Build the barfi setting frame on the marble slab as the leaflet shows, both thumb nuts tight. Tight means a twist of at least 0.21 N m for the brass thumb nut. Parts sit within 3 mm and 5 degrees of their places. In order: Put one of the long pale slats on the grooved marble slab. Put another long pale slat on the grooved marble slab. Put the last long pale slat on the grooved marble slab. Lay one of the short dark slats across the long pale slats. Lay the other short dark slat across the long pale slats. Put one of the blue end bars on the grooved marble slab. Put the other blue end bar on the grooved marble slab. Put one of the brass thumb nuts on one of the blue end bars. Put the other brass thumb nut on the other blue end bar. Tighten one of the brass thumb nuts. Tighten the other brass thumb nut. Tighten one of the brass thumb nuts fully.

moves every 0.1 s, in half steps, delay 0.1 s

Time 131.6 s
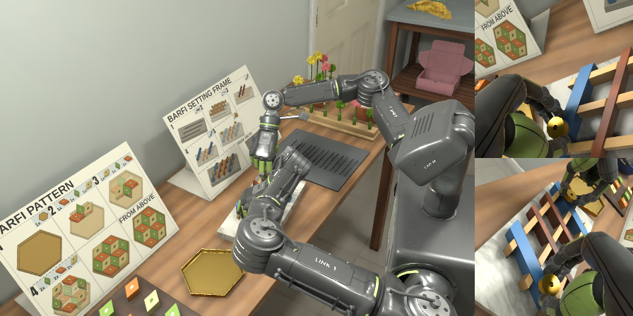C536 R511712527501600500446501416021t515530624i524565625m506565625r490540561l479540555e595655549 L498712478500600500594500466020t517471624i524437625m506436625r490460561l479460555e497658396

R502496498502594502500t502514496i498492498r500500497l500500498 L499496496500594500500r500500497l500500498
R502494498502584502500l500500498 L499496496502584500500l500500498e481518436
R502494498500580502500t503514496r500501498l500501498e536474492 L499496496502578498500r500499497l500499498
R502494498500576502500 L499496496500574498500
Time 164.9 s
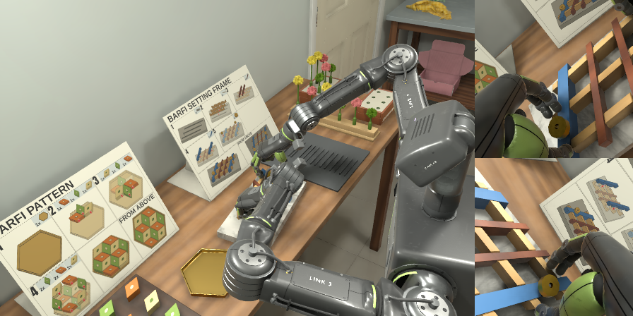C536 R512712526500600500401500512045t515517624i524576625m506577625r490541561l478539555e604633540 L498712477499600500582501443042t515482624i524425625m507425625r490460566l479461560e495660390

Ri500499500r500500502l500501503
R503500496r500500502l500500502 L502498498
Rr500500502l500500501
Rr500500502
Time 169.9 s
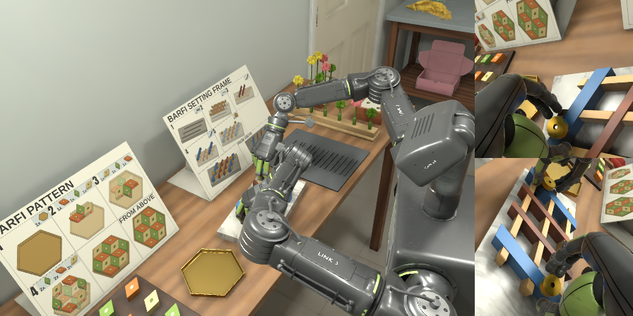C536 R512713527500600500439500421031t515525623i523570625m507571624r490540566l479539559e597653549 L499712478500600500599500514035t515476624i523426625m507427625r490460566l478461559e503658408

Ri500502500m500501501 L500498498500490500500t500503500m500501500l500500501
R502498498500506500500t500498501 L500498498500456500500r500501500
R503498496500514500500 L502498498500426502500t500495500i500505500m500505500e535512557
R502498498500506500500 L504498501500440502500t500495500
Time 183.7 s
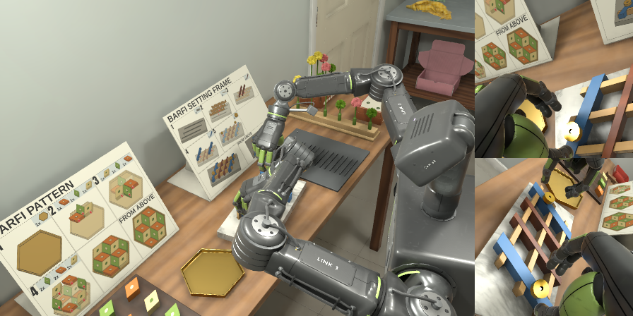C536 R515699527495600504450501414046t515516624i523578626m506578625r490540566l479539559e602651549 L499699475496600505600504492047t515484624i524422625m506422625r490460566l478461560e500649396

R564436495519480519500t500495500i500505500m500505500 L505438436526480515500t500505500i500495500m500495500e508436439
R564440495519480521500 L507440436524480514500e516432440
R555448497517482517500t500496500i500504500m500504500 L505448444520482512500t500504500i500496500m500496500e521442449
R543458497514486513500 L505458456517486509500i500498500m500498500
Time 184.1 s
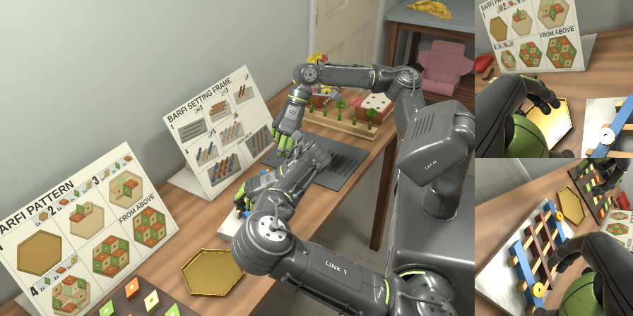C536 R528686527478596516463507407056t515511624i523582626m506583625r490540566l479539559e616656550 L500686462483596522598515509057t515489624i524417625m506417625r490460566l478461560e503636383

R527474498509492508500 L503476472509490506500
R511488498 L500488488504496503500
hold
hold
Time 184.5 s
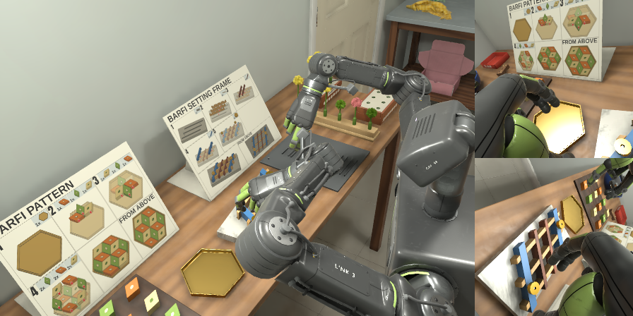C536 R532681527472594520467510406060t515509624i523584626m506584625r490540566l479539559e618659550 L500681458478594527597518516060t515491624i524416625m506416625r490460566l478461560e504634380

hold
L501500496
hold
R499496496
L500498498
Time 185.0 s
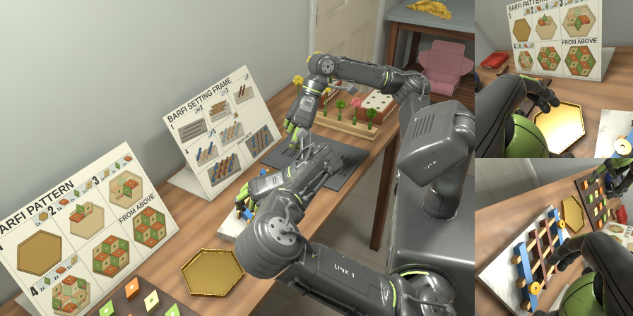C536 R532681527473594520467510406060t515509624i523584626m506584625r490540566l479539559e618658550 L500681458478594527597518515060t515491624i524416625m506416625r490460566l478461560e504634380

hold
hold
hold
hold
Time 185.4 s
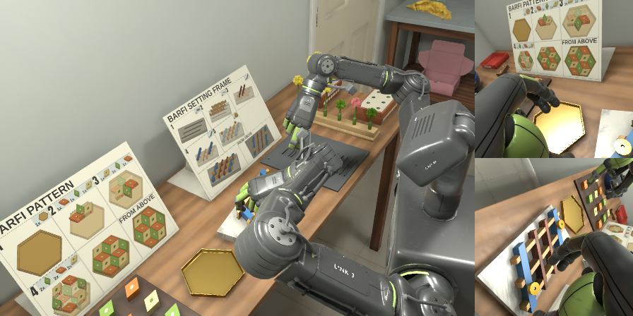C536 R532681527473594520467510406060t515509624i523584626m506584625r490540566l479539559e618658550 L500681458478594527597518515060t515491624i524416625m506416625r490460566l478461560e504634380

hold
hold
hold
hold
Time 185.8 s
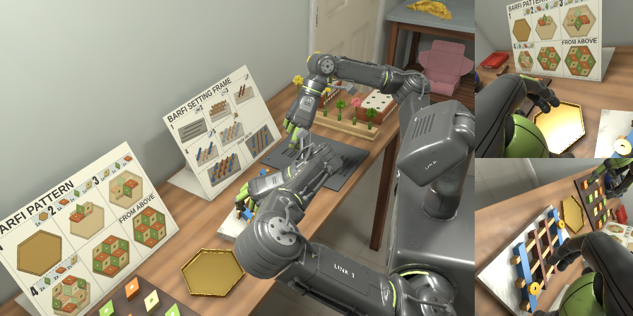C536 R532681527473594520467510406060t515509624i523584626m506584625r490540566l479539559e618658550 L500681458478594527597518515060t515491624i524416625m506416625r490460566l478461560e504634380

done
